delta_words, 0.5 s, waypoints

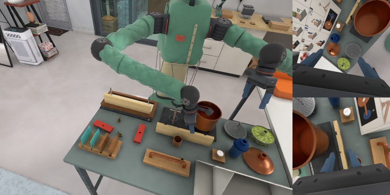R 272 649 481, 31 95 -9, -28 0 -96, 42. L 518 482 521, -5 94 -34, -3 34 94, 110. Base. Camera 1525, 4 69 73, 100 -6 0

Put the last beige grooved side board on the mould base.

R down 51 away 1 tipaway 0 L right 0 B500500500
